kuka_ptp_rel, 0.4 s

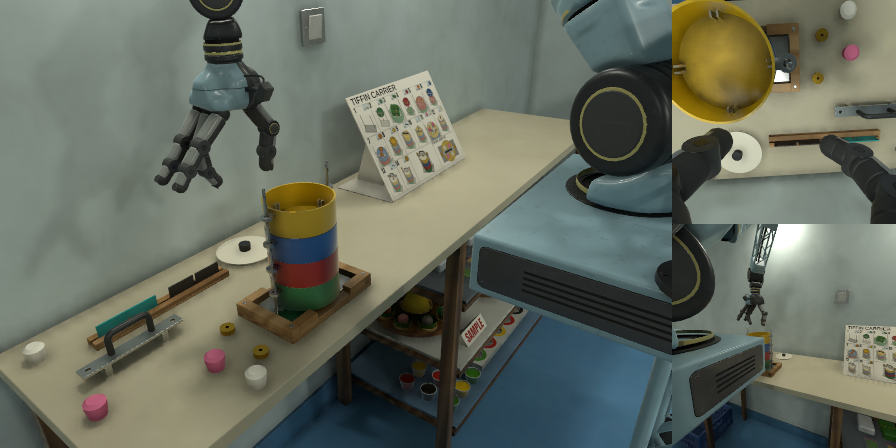R joints 22 34 57 110 -33 54 -34, 612 228 282, -2 3 -100, 8 100 3, 81, tips 0 -60 176, 30 124 157, 0 44 178, -30 121 160. Torso joints 556. Base. Camera -72 759 592, 59 -67 -45, -76 -64 -4

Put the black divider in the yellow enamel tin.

PTP_REL {A1 -2.60, A2 5.23, A3 1.23, A4 -4.70, A5 -4.33, A6 2.98, A7 -12.33}
GRIP(49.7)
SET_thumb({thumb_x 0.0, thumb_y 11.0, thumb_z 0.0})
SET_middle({middle_x 0.0, middle_y -13.7, middle_z 0.1})
